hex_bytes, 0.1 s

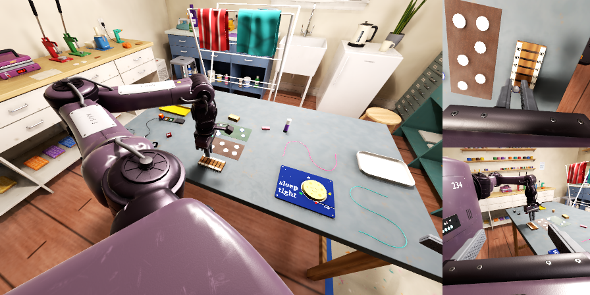R 279 271 16, -76 7 65, 65 -1 76, 110. L -53 495 452, 3 100 6, -29 6 -95, 15. Camera 552, 0 72 70, 100 0 0

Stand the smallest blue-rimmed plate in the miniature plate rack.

8008008008008008000007F68318357D979085FE10
